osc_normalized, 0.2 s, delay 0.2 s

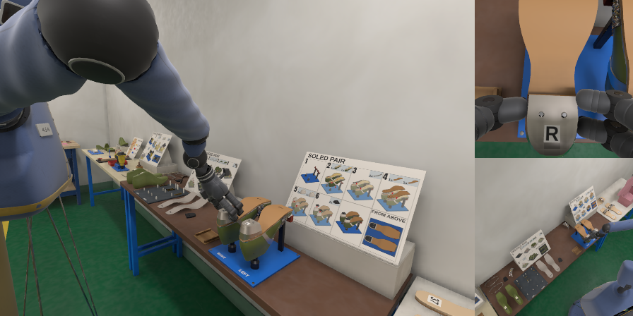R 740 -246 168, 50 13 -85, 31 -95 3, 45, tips 0 -36 162, 15 30 159, -15 33 160. Base. Camera 463 -1005 537, 36 91 -19, 93 -37 3

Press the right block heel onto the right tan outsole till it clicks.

[0.000, -0.001, -0.023, -0.002, 0.000, 0.011, 0.60, 0.000, 0.000, 0.000, 0.000, 0.005, 0.014, 0.000, 0.003, 0.008, 0.000, 0.000, 0.000]
